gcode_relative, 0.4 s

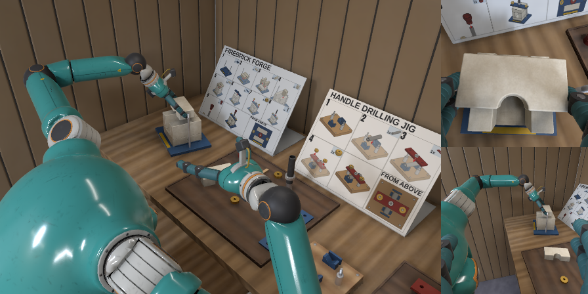R 301 -92 362, 1 99 -14, 100 -2 -1, 126, tips 0 -75 146, 12 74 147, -12 74 147. L 502 495 144, 57 -10 -81, -15 -99 2, 108, tips 0 62 147, 12 -63 148, -12 -63 148. Base. Camera -75 -728 895, 43 70 -57, 85 -53 0

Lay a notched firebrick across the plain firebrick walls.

T2 G91 G1 X22.1 Y-4.1 Z-11.1 A0.0 B0.0 C0.0 S92.9
